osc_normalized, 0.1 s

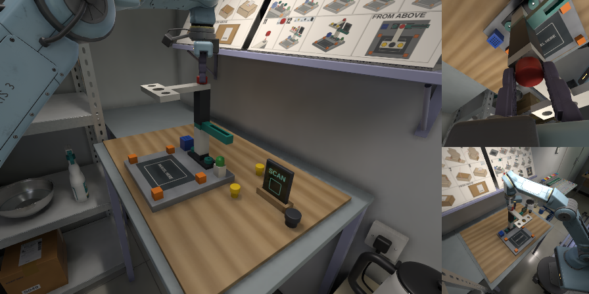R 647 -161 296, 0 0 -100, -93 -36 0, 30. Camera 43 -358 392, 87 19 -44, 24 -97 5

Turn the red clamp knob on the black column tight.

[-0.002, -0.018, 0.000, 0.001, 0.002, -0.327, 0.24]
